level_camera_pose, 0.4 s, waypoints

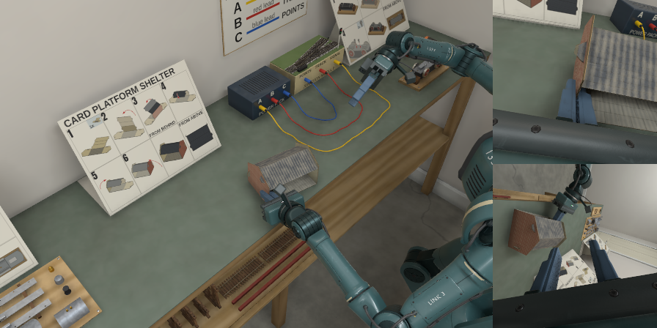R 283 774 1010, -63 44 -64, 0 -82 -57, 40. L 34 998 865, -47 35 81, 87 1 50, 1. Base. Camera 1894, -1 71 70, 100 2 0
R571694503437544436500418443040 L508749466453535581587501550001 B500500500

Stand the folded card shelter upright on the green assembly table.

L508749466453535581587501550025
